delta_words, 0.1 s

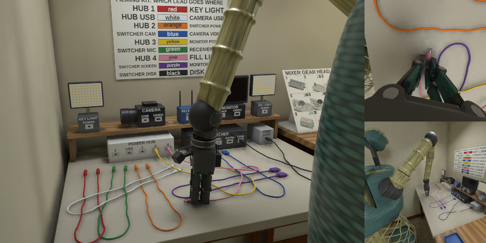R 45 412 723, -6 100 0, -12 0 99, 11. Base. Camera 431, 0 26 97, 100 1 0

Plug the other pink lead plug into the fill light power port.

R up 9 tipaway 0 close 5 B500500500
